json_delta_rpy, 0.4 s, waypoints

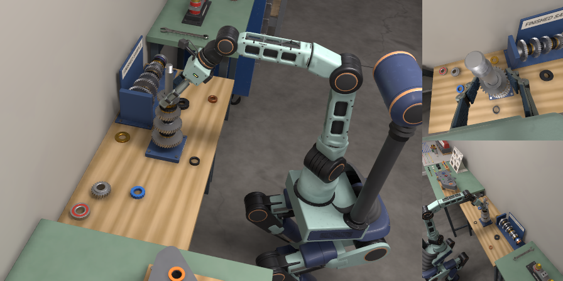R 558 -152 242, 56 -16 -81, -28 -96 0, 72. Base. Camera 639 1014 1136, -15 -72 -68, -99 12 9

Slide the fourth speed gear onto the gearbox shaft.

{"arm": {"position": {"x": -0.2, "y": -0.2, "z": -3.4}, "rotation": {"roll": -0.2, "pitch": 0.4, "yaw": 0.1}, "grip": 0.63}, "base": {"forward": 0.1, "left": -0.1, "turn_left": 0.0}}
